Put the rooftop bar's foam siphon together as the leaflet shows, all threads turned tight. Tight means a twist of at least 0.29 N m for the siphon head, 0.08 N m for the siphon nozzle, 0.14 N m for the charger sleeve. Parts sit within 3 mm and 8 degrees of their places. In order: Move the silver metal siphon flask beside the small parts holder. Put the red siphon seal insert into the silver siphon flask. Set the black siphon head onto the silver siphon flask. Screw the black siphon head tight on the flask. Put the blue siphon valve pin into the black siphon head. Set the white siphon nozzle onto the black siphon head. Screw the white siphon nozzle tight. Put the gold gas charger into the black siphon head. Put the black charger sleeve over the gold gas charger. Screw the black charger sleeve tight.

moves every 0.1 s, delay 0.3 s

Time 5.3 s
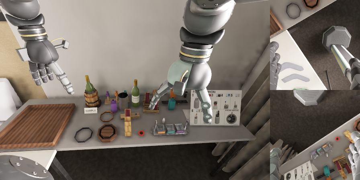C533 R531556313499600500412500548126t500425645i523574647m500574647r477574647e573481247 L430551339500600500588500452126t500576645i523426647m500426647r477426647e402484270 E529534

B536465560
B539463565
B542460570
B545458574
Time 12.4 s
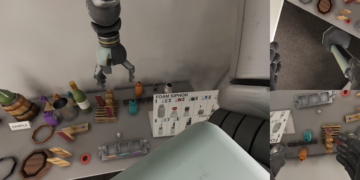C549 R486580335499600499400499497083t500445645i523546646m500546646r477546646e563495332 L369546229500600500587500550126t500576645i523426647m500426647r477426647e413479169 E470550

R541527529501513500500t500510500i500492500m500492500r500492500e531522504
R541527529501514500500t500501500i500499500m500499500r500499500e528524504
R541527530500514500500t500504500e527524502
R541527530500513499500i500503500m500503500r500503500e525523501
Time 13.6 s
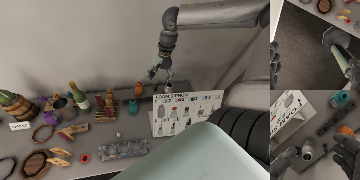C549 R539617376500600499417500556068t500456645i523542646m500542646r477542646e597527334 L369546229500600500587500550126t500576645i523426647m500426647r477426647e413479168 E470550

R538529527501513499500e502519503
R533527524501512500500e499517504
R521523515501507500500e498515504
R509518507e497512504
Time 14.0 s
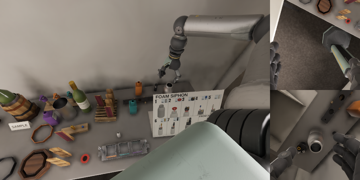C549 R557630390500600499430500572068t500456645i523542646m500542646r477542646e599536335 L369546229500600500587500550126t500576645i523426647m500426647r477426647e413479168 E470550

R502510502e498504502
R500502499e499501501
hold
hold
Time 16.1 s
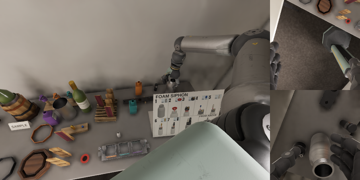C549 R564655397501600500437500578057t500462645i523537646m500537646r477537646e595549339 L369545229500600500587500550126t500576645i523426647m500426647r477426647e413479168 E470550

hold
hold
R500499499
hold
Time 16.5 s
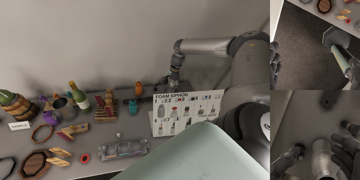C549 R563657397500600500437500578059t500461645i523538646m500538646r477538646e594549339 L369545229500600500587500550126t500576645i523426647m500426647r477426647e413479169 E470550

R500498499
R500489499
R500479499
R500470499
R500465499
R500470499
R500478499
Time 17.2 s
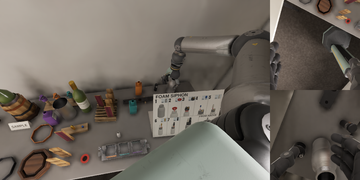C549 R564651397500600500437500578059t500461645i523538646m500538646r477538646e597547338 L369545229500600500587500550126t500576645i523426647m500426647r477426647e413479168 E470550

R500488499
hold
R500500499
hold
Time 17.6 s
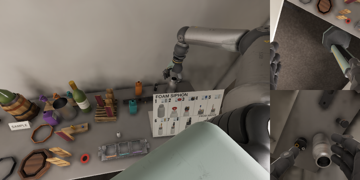C549 R564640397500600501437500578059t500461645i523538646m500538646r477538646e598544337 L369545229500600500587500550126t500576645i523426647m500426647r477426647e413479169 E470550

hold
hold
R507496508500492500500t500496500i500503500m500503500r500503500
R515493519499483501500t500495500i500504500m500504500r500504500e487493508
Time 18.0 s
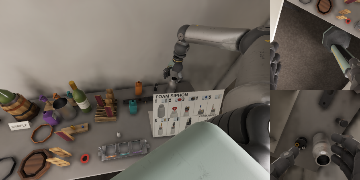C549 R564640397500600500437500578059t500461645i523538646m500538646r477538646e598544337 L369545229500600500587500550126t500576645i523426647m500426647r477426647e413479169 E470550

R522492530499476501500t500496500i500504500m500504500r500504500
R525494535500473501500
R520501526500480500500
R512506514501489499500
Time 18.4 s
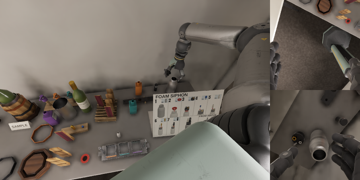C549 R569638405499600499422500562065t500458645i523541646m500541646r477541646e593543340 L369546229500600500587500550126t500576645i523426647m500426647r477426647e413479169 E470550

R506505505
R502501500
R500499498500500500500
hold
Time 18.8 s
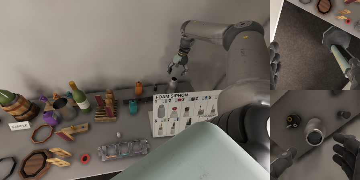C549 R576640413500600500411500545067t500457645i523542646m500542646r477542646e587544343 L369546229500600500587500550126t500576645i523426647m500426647r477426647e413479168 E470550

hold
R500506499t500502500i500498500m500498500r500498500
R500514499t500503500i500499500m500499500r500499500
R499520499t500512499i500494500m500494500r500494500
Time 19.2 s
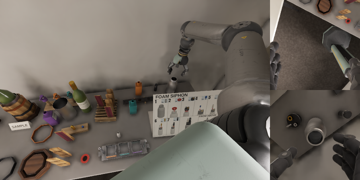C549 R575640413500600500411500545067t500457645i523542646m500542646r477542646e586544344 L369546229500600500587500550126t500576645i523426647m500426647r477426647e413479168 E470550

R499524499501500500500t500502500i500497500m500497500r500497500
R500525499t500508500i500495500m500495500r500495500
R500523499t500497500i500500501m500500501r500500501
R500516499i500501500m500501500r500501500
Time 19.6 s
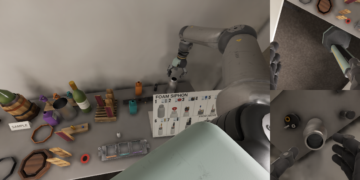C549 R575649413500600500411500545057t500463644i523538646m500538646r477538646e585548345 L369546229500600500587500550126t500576645i523426647m500426647r477426647e413479168 E470550

R500510498t500496500i500501500m500501500r500501500
R500505498
R500502498
hold
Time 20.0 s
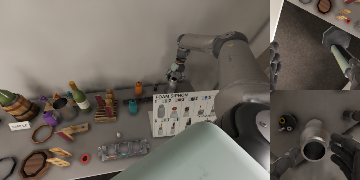C549 R575657413500600500411500545058t500462644i523538647m500538647r477538647e583553345 L369546229500600500587500550126t500576645i523426647m500426647r477426647e413479168 E470550

hold
R500498499t500502500i500498500m500498500r500498500
R500497498t500505500i500495500m500495500r500495500
hold
Rt500505500i500495500m500495500r500495500
Rt500505500i500495500m500495500r500495500
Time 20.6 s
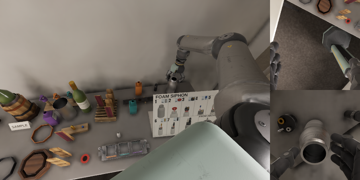C549 R575658413500600500411500545058t500461645i523537647m500537647r477537647e583553345 L369546229500600500587500550126t500576645i523426647m500426647r477426647e413479168 E470550

Rt500505500i500495500m500495500r500495500
Rt500505500i500495500m500495500r500495500
Rt500499500i500495500m500498500r500495500
Rt500499500i500495500m500500499r500495500
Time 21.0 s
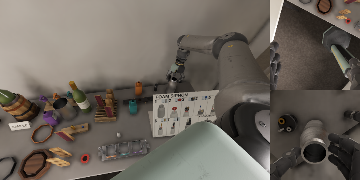C549 R575657413500600500411500545047t500466645i523531647m500531647r477531647e583553345 L369546229500600500587500550126t500576645i523426647m500426647r477426647e413479168 E470550

Ri500495500r500495500
Ri500495500r500495500
Ri500495500r500495500
Ri500495500r500495500
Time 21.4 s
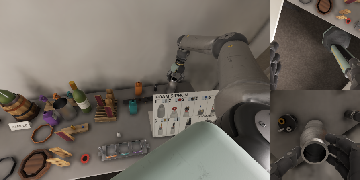C549 R575657413500600500411500545046t500467645i523526647m500531647r477526647e583553345 L369546229500600500587500550126t500576645i523426647m500426647r477426647e413479168 E470550

Ri500495500m500501500r500495500
Ri500494500r500495500
Ri500499499r500499499
Rt500511498i500495498m500495500r500495498
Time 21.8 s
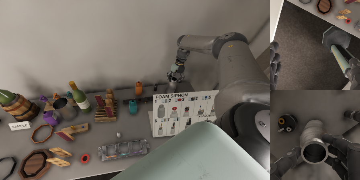C549 R575657413500600500411500545046t500467645i523520647m500531646r477520647e583553345 L369546229500600500587500550126t500576645i523426647m500426647r477426647e413479168 E470550

Rt500523494i500490496m500489498r500490496
Rt500530490i500485495m500485497r500486495
Rt500527490i500485494r500486495
Rt500528489i500483494m500484496r500484494
Rt500527490
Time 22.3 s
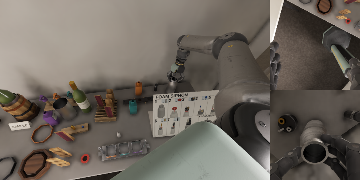C549 R575658413500600500411500545042t500470645i523519646m500529646r477518646e583553345 L369546229500600500587500550126t500576645i523426647m500426647r477426647e413479168 E470550

R499497499
R499487498
R498474495
R494459491
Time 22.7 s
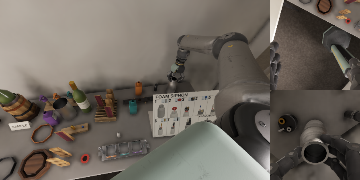C549 R575657413500600500411500545041t500470644i523518646m500529646r477518646e583553345 L369546229500600500587500550126t500576645i523426647m500426647r477426647e413479168 E470550

R488450487
R477448485500499500500
R469455483500497500500
R461462482499492500500
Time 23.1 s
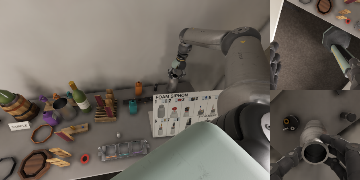C549 R573642410500600501411499545041t500470644i523518646m500529646r477518646e590545341 L369546229499600500587500550126t500576645i523426647m500426647r477426647e413479168 E470550

R455468480499488500500
R452473480500486500500e489481503
R451475479500485500500e485478504
R451477478500485500500e479477506
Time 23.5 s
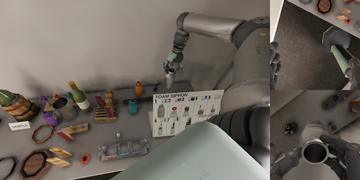C549 R557626403500600500406500535041t500470644i523518646m500529646r477518646e592539340 L369546229500600500587500550126t500576645i523426647m500426647r477426647e413479168 E470550

R452480476499485500500e478480506
R452482475499485500500e477483506
R451485474499485500500e475481505
R452489473500485501500e473482505
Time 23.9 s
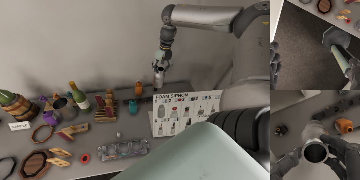C549 R535617394500600500401500513041t500470644i523518646m500529646r477518646e585529342 L369546229500600500587500550126t500576645i523426647m500426647r477426647e413479168 E470550

R451491472500485501500e473487505
R452493470500485500500e471492506
R454495469500486500500e469492505
R454495468499486501500e468492504
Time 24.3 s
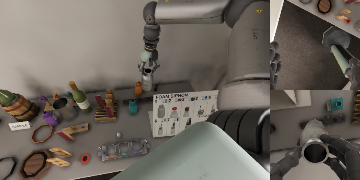C549 R513612382500600500401500489041t500470644i523518646m500529646r477518646e574522344 L369546229500600500587500550126t500576645i523426647m500426647r477426647e413479168 E470550

R455495467499485501500e467493503
R456496466500485500500e465494502
R457497464500485500500e463494501
R458497463500485501500e463495499
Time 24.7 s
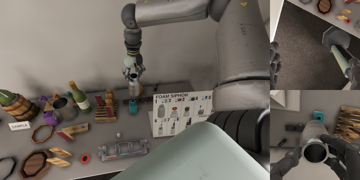C549 R493611369500600500405500468041t500470644i523518646m500529646r477518646e561519346 L369546229500600500587500550126t500576645i523426647m500426647r477426647e413479168 E470550

R459497462500485501500e462495497
R459497462500485500500e460497496
R459497462500485500500e458496493
R460497463499486501500e458496490
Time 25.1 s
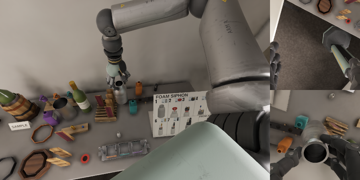C549 R474611353500600500415500447041t500470644i523518646m500529646r477518646e544516346 L369546229500600500587500550126t500576645i523426647m500426647r477426647e414479168 E470550

R460496463499486501500e458497488
R460497463500485500500e457498485
R460499462500485501500e455500482
R461506464500486501500e456504481
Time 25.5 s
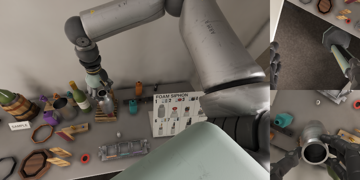C549 R455610336500600499429500429041t500470644i523518646m500529646r477518646e526515342 L369546229500600500587500550126t500576645i523426647m500426647r477426647e414479168 E470550

R463514465500485501500e457509481
R471528471500488500500e461518484
R479540479500491500500e468525489
R489548488e478534497
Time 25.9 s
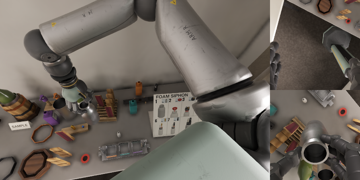C549 R437614320500600500447500415041t500470644i523518646m500529646r477518646e507516334 L369546229500600500587500550126t500576645i523426647m500426647r477426647e414479168 E470550

R497552495500499501500
R501553499500500501500
R502548500i500485495m500483496r500485495
R503535499
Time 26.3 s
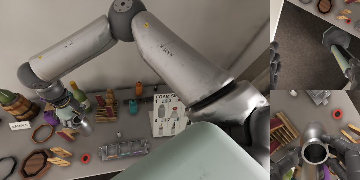C549 R431635314501600499454500411041t500470644i523518646m500529646r477518646e496530331 L369546229500600500587500550126t500576645i523426647m500426647r477426647e414479169 E470550

R502522499
R502511500
R502505500
R502501500
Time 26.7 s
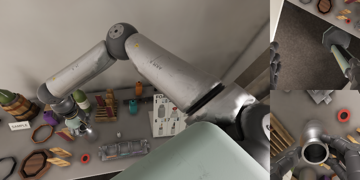C549 R430652314500600499454500411041t500470644i523518647m500529646r477518646e493542331 L369546229500600500587500550126t500576645i523426647m500426647r477426647e414479168 E470550

hold
hold
hold
hold
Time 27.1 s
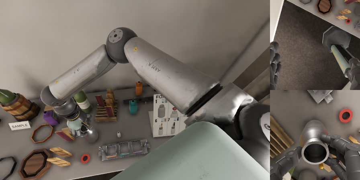C549 R431654314500600499454500411041t500470644i523518647m500529646r477518646e493543331 L369546229500600500587500550126t500576645i523426647m500426647r477426647e414479168 E470550

hold
R502498499
R503498500
R503498500
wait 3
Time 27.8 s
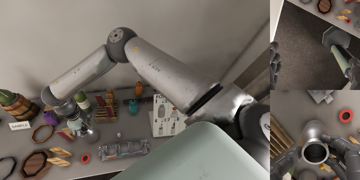C549 R431654314500600500454500411041t500470644i523518647m500529646r477518646e493543332 L369546229500600500587500550126t500576645i523426647m500426647r477426647e414479168 E470550

R501499499
R501500499
R502502498
R502502498
R501502498
R501503498
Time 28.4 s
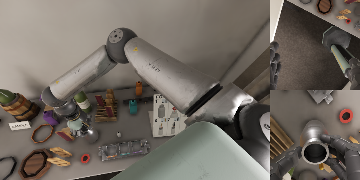C549 R431655314500600500454500411041t500470644i523518647m500529646r477518646e493544332 L369546229500600500587500550126t500576645i523426647m500426647r477426647e414479168 E470550

R501503498
R501503498
R501502499
R502498499
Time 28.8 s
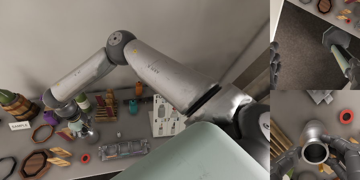C549 R431657313500600500454500411041t500470644i523518647m500529646r477518646e492546331 L369546229500600500587500550126t500576645i523426647m500426647r477426647e414479168 E470550

hold
R501498500
hold
hold
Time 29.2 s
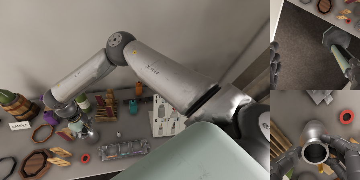C549 R431657313500600500454500411041t500470644i523518647m500529646r477518646e492546331 L369546229500600500587500550126t500576645i523426647m500426647r477426647e414479168 E470550

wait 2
L502500499
L500504500
L497510501499501500500
L494518501498502499500
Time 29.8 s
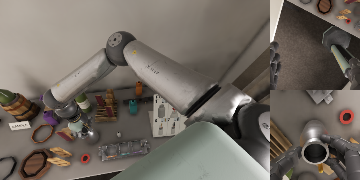C549 R431657313500600500454500411041t500470644i523518647m500529646r477518646e492546331 L369546229500600500587500550126t500576645i523426647m500426647r477426647e414479168 E470550

L492526503498503499500
Rm500482494r500485495 L490534504498503499500
L490542505498503498500
L491550507499503496500
